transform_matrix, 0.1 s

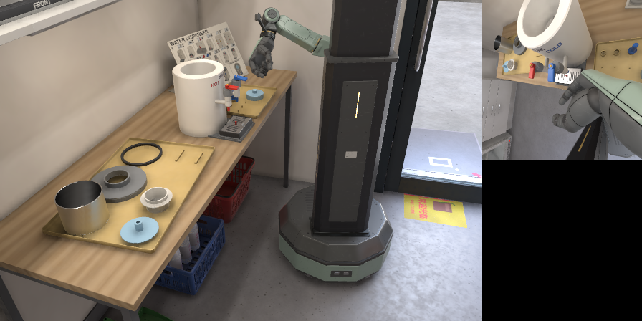R -48 357 1043, -89 -32 -33, 3 68 -74, 13, tips 19 33 148, 21 79 150, 8 52 89, -13 48 79. Base. Camera -1681 362 1683, 83 6 -55, 4 -100 -4
matrix: -0.456 0.031 -0.889 -0.048 0.665 0.676 -0.317 0.357 0.591 -0.737 -0.329 1.043; gripper: 0.013; thumb: 0.019 0.033 0.148; index: 0.021 0.079 0.150; middle: 0.008 0.052 0.089; ring: -0.013 0.048 0.079
base: 0.000 0.000 0.000

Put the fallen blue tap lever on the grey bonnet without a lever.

matrix: -0.321 0.073 -0.944 -0.040 0.789 0.573 -0.224 0.364 0.524 -0.817 -0.241 1.038; index: 0.020 0.079 0.150; middle: 0.008 0.052 0.090; ring: -0.013 0.049 0.079
